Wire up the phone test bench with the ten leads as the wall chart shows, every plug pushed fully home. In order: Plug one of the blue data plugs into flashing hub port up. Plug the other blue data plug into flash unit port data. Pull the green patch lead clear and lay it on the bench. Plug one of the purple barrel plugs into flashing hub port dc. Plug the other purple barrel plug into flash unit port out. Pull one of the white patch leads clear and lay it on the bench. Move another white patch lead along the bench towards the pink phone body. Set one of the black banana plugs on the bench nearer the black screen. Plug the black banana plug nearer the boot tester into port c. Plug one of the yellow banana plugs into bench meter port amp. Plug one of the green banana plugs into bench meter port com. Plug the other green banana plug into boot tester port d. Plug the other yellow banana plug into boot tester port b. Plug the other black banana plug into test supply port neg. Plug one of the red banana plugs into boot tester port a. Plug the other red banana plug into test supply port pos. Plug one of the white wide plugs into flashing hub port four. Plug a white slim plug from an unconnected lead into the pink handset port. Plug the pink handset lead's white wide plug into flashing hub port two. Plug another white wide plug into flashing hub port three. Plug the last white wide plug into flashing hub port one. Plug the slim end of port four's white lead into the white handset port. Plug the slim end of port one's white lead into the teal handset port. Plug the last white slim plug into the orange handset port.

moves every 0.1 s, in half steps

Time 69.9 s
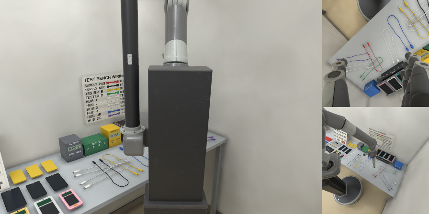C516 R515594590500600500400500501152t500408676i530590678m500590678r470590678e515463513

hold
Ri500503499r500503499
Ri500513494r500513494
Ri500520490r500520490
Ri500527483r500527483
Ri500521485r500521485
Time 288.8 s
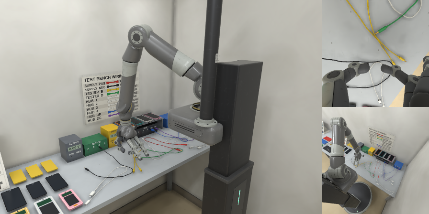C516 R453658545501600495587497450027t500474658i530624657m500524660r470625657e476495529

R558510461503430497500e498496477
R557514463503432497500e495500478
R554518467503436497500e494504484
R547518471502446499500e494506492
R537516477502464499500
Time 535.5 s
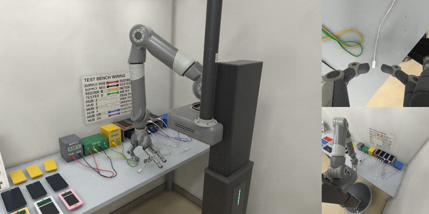C516 R474663531502600499594498465027t500473657i530624657m500524660r470624657e477495533

R499512502t500504500m500496500
R499528502t500505500m500495500e491528533
R499540502499500502500e490542547
R501546504t500500499i500500501m500498499r500500501e487550544
R499542502t500501499i500496504m500496498r500495504e487544534
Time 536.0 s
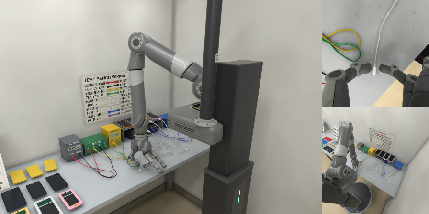C516 R474672531502600499594498465019t500477657i530625657m500519659r470625656e475503541

R500532500t500498500i500499500m500499500r500499500e492534525
R500516500t500501500i500499501m500497499r500499500e496518514
Rt500501501i500503497m500501501r500506495e500504506
Rt500501500i500503497m500499500r500506495
Rt500501501i500504496m500502501
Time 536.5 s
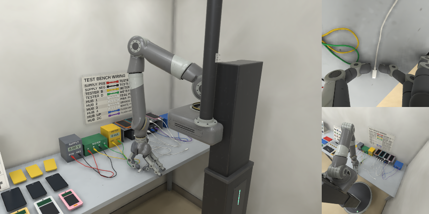C516 R474675531501600499594499465016t500478657i530621660m500518659r470622659e474508544

Rt500504501i500503497m500497501
R502500501t500505501i500504496m500496501r500501499
Rt500505500m500495500
Rt500504500m500495500
Rt500504500m500495500
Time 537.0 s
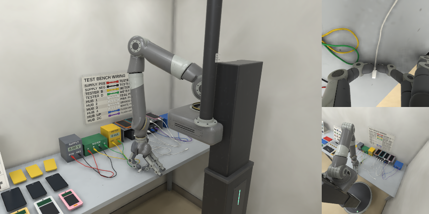C516 R474675532501600499594499465007t500483658i530620661m500513660r470623659e474508545

Rm500495500
Rt500504500m500495500
Rt500504500
Rt500504500
Rt500500499m500498499
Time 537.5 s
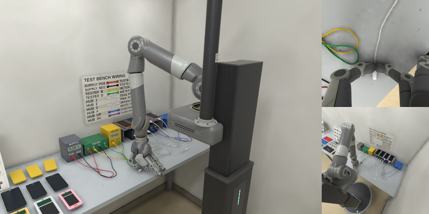C516 R474675532501600499594499465000t500487658i530620661m500508660r470623659e474508545

Rt500502498i500503498m500495497r500500499
Ri500499500m500494497r500497502
Ri500497502r500496503
Rt500503499i500493505m500494497r500497503
Rt500504498i500492506m500493496r500498502
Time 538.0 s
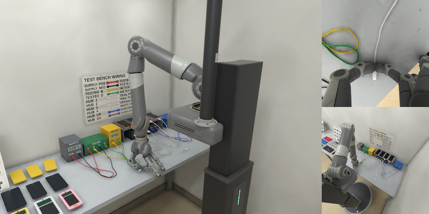C516 R475675531501600499594498465000t500487658i530617663m500507660r470615666e474508544

Ri500492506m500492496r500497502
Ri500492506r500495503
hold
Ri500492505r500499500
R498494501
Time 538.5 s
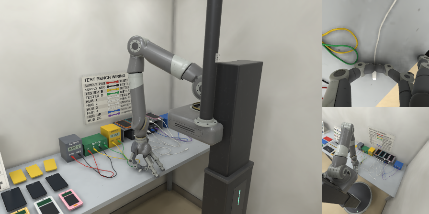C516 R475675531502600499593497465000t500487658i530614665m500507660r470604673e473508543

R498488501
R499480502t500505497i500492505
R499472502i500492505r500505497
R500468500i500492505
R500468500i500492504
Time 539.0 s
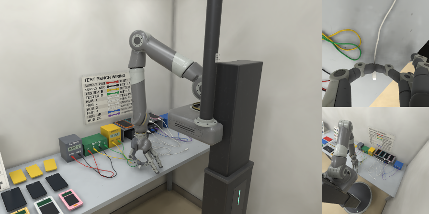C516 R474669531501600499594498465000t500487658i530603672m500507660r470605672e476501541

R500474500i500493504
R500482500
R500490500i500496502
hold
hold
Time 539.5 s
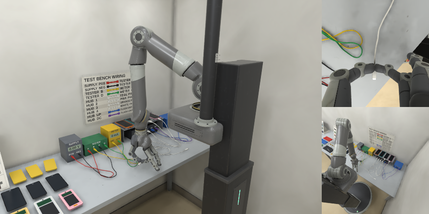C516 R474665531501600499594499465000t500487658i530595677m500507660r470607671e478497538

R498486508501504498500t500506497i500501499m500490494r500501499
R496468515501510498500t500508495m500486491
R494448523501520498500t500509495
R495434534501530496500
R498424547502538494500i500499500
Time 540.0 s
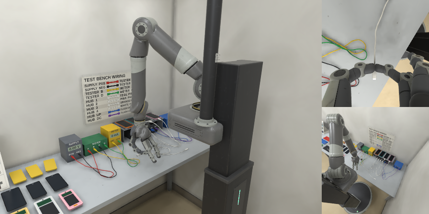C516 R474652538503600499585497448000t500487658i530596676m500507660r470604673e482487527

R506420555502544494500m500485491
R518424567502546494500r500504497e534460455
R530434574502546494500e530470481
R538442578502546492500e522478493
R540446578500546492500e518484503
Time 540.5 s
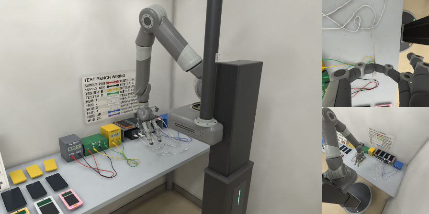C516 R480634555507600497558494419000t500487658i530594676m500507661r470602674e491476516

R543452581500546492500
R548460585500546494500
R552468586500544494500
R556478587498544493500
R558488587498546493500
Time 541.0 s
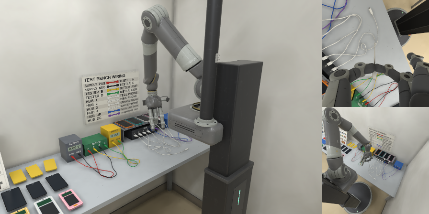C516 R495623580510599491512489401000t500487658i530594676m500507661r470602674e493476525

R556496587497546495500
R548504587497544495500
R531514587497542495500
R496526578499540496500
R465538563499538498500
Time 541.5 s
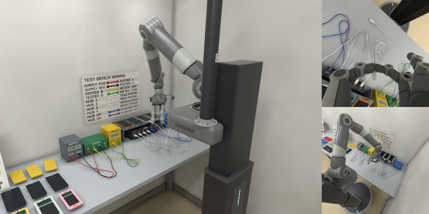C516 R501627603509598483471487405000t500487658i530594676m500507661r470602674e488488543

R444548556496540499500
R436556554496544499500
R436560556496544499500
R436558556496542499500
R438552556498532501500
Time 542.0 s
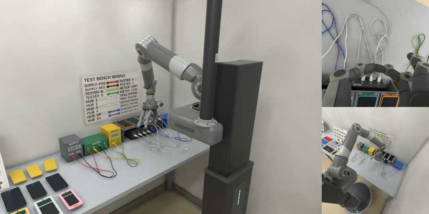C516 R484642619503597476435484425000t500487658i530594676m500507661r470602674e482509559

R442544555499520502500
R455530546
R469518531501502502500
R486506515
hold
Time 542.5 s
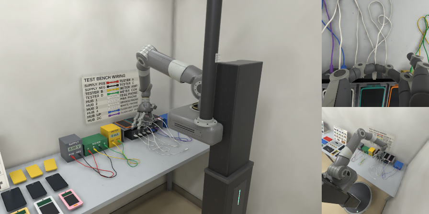C516 R475648628501597475431483430000t500487658i530594676m500507661r470602674e482521567

hold
hold
R495500503508498494500
R494500507514494487500
R492498506517492482500
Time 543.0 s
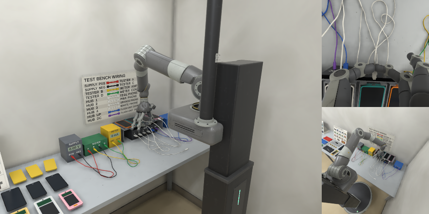C516 R475648629508598482432492427000t500487658i530594676m500507661r470602674e479521563

R490498508520492480500
R490498508520494480500
R492500506517494484500
R494500507511496490500
R496502507
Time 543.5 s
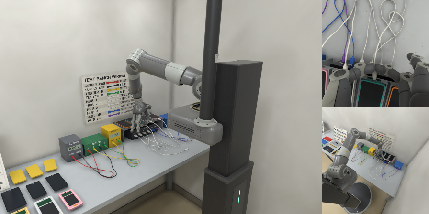C516 R473648631521598496436511424000t500487658i530594676m500507661r470602674e471525553

R498502506
hold
R498500501
hold
hold
